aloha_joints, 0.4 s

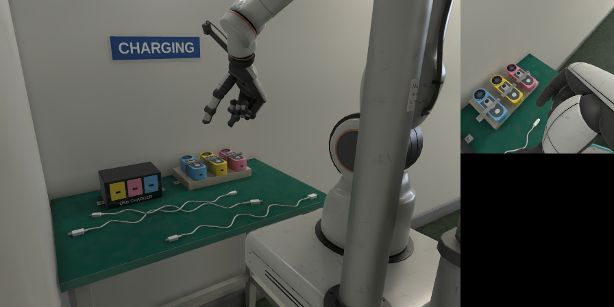R joints -10 -14 130 -41 49 95, 539 36 257, 32 37 -87, 34 -90 -26, 59, tips 22 8 176, 22 116 178, 9 62 105, -14 57 94, -30 55 85. Torso joints 472. Base. Camera -277 476 460, 82 -47 -31, -50 -87 -1
[-0.167, -0.246, 2.268, -0.720, 0.855, 1.659, 0.44, 0.022, 0.008, 0.176, 0.022, 0.116, 0.178, 0.009, 0.062, 0.105, -0.014, 0.057, 0.094, -0.030, 0.055, 0.085, 0.472, 0.000, 0.000, 0.000]

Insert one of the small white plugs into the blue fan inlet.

[-0.443, -0.052, 2.246, -1.023, 0.955, 2.009, 0.35, 0.021, 0.017, 0.176, 0.021, 0.107, 0.167, 0.009, 0.062, 0.106, -0.014, 0.057, 0.094, -0.030, 0.055, 0.085, 0.472, 0.000, 0.000, 0.000]
